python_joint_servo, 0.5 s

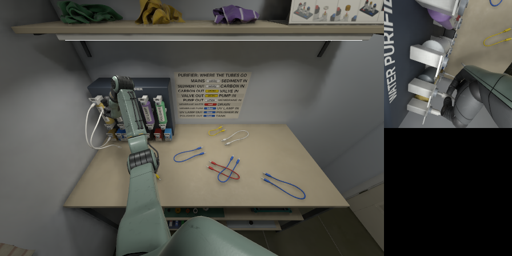R joints 41 59 73 32 -101 148, 769 -408 342, 97 14 -20, -20 3 -98, 0, tips 23 43 128, 25 67 131, 8 54 75, -14 52 68. Torso joints 572. Base. Head -63 43. Camera 67 -74 758, 33 -66 -68, -89 -45 0
arm.servo_j([0.714, 1.026, 1.275, 0.563, -1.763, 2.585])
arm.gripper.move(0.000)
arm.move_thumb(0.023, 0.043, 0.128)
arm.move_index(0.025, 0.067, 0.131)
arm.move_middle(0.008, 0.054, 0.075)
arm.move_ring(-0.014, 0.052, 0.068)
torso.move(0.572)
base.move(0.000, 0.000, 0.000)
head.move(-1.108, 0.749)

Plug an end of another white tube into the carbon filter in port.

arm.servo_j([0.732, 1.059, 1.207, 0.587, -1.759, 2.548])
arm.move_thumb(0.027, 0.069, 0.111)
arm.move_index(0.031, 0.043, 0.114)
arm.move_ring(-0.014, 0.051, 0.068)
head.move(-1.105, 0.749)
